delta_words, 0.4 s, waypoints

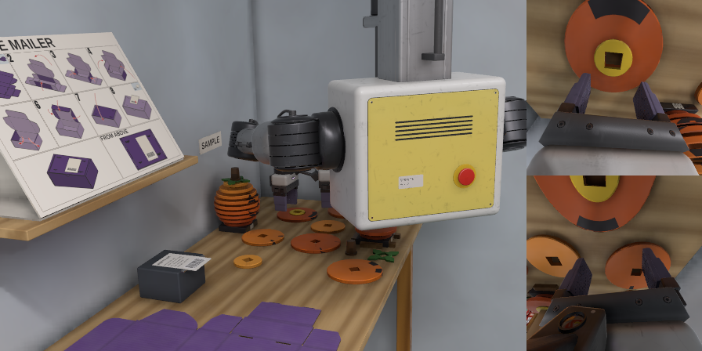R 180 538 1813, 0 100 0, 15 0 99, 80. L 47 551 1835, 0 100 0, -45 0 -89, 69. Base. Camera 592, -1 24 97, 100 5 0

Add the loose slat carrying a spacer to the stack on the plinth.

R left 29 down 8 cw 2 L left 42 up 4 away 5 ccw 16 B500500500
